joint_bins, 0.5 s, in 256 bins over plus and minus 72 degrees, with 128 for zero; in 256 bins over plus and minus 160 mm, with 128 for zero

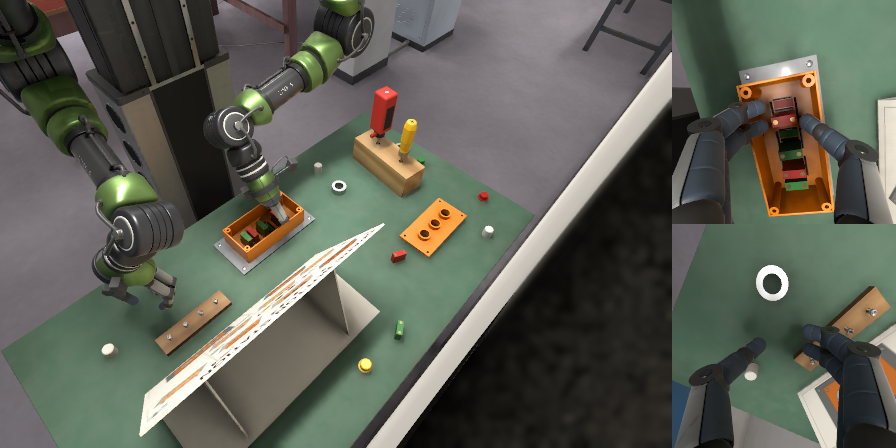R joints 5 -38 117 -31 -105 -51, 159 -282 912, 0 0 -100, 70 72 0, 40, tips 0 -29 145, 12 28 146, -12 28 146. L joints -86 -23 107 -37 -86 -112, 158 42 904, -2 29 -96, 96 -26 -10, 35, tips 0 26 144, 12 -28 146, -12 -24 145. Torso joints 816. Base. Camera 619 -310 1604, -38 47 -79, 73 68 6

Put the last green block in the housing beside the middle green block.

128 128 128 128 128 128 81 128 128 128 128 128 128 128 128 128 154 127 140 140 119 129 58 128 113 128 128 133 128 128 143 128 128 128 128 128
